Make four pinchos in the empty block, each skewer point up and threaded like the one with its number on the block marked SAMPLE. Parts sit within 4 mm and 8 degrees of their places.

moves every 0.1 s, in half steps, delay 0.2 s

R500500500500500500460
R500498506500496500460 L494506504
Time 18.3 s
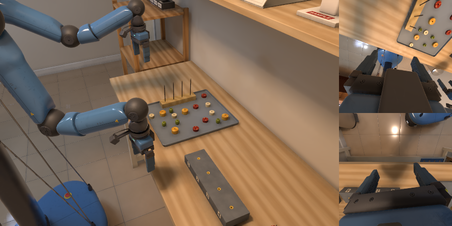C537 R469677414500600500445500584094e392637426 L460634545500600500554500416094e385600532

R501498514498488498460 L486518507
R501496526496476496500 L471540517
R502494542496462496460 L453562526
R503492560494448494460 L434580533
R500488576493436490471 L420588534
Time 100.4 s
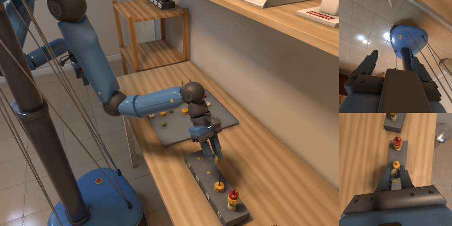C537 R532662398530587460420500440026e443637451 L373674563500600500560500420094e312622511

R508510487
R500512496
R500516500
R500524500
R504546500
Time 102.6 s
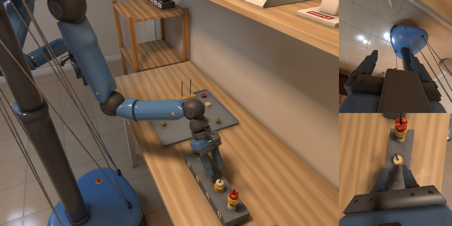C537 R532678405532587461423500437039e440638453 L373674563500600500560500420094e312622511

R496490628500464500500
R500494629500464500500
R500496629502464500500
R502500629502462500500
R504504631502462500500
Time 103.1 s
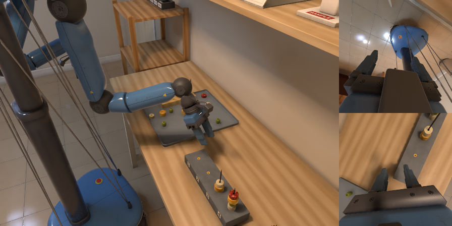C537 R530674440542586472446500416044e428640460 L373674563500600500560500420094e312622511

R506508632502464500500
R506514632500464500500
R508522630500466500500
R510530626502468500500
R512542614502472500500
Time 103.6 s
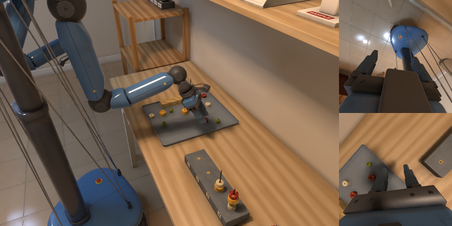C537 R531676476549586488477499403044e426640462 L373674563500600500560500420094e312622511

R514552597502476500500
R516556568502482500500
R515554544502488500500
R511540522
R507524507500498500500
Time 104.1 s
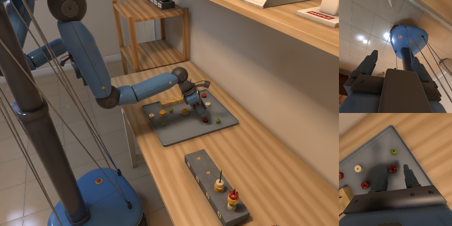C537 R535689501550587499498500400044e432639467 L373674563500600500560500420094e312622511

R504512502
R500504500
hold
hold
R506514501
R512526501
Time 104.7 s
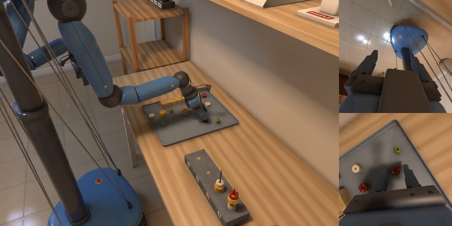C537 R536694503550587500500500400044e435639468 L373674563500600500560500420094e312622511

R510530501
R506526501500500500484
R502516500
R500506500
hold
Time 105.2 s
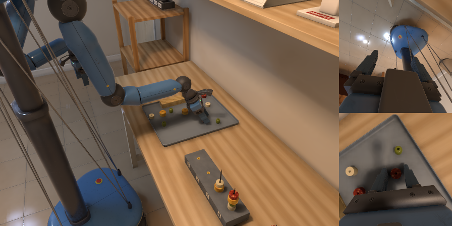C537 R538700503550587500500500400044e437638469 L373674563500600500560500420094e312622511

hold
R500500500
hold
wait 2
R500486498
R499468496
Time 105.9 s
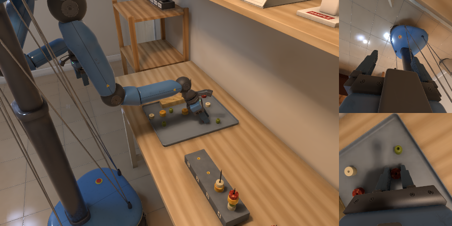C537 R538701503550587500500500400029e437638469 L373674563500600500560500420094e312622511

R494444481500506500500
R491424461500514500500
R484418432500518500500
R478426404500522500500
R476436388500528500500
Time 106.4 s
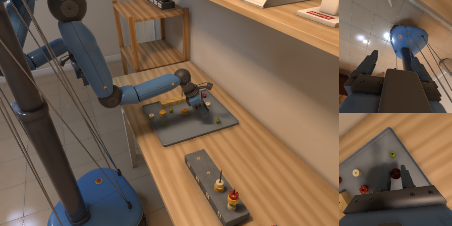C537 R537687497550587497493500400029e434639467 L373674563500600500560500420094e312622511

R473448380500532500500
R471456375498536500500
R472462373498538502500
R471466373500540502500
R472468371500540500500
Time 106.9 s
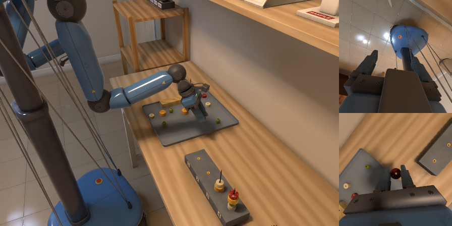C537 R529671465547586483465501406029e426640462 L373674563500600500560500420094e312622511

R474470370498542500500
R478472370498544500500
R488476373498542500500
R497482381498536502500
R508490400500526502500
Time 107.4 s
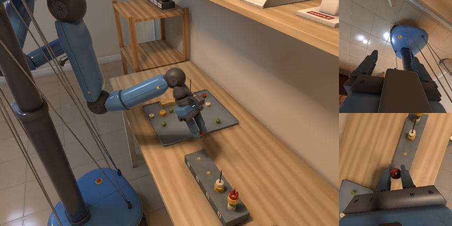C537 R522663430537587467432501427029e426640460 L373674563500600500560500420094e312622511

R516496423500518500500
R516500450498510500500
R511500473
R505500489
hold
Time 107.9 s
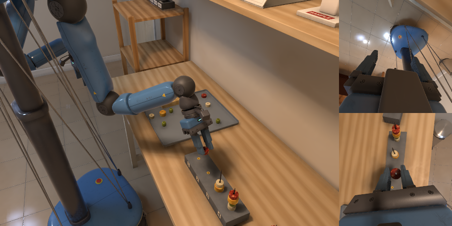C537 R525661409530587460420500440029e436639455 L373674563500600500560500420094e312622511

hold
hold
R519500476
R538502454
R545504445
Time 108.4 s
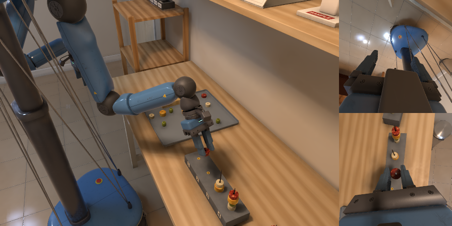C537 R526661407530587460420500440029e437638455 L373674563500600500560500420094e312622511

R543504445
R531506460
R519508474
R507510489
R502512496
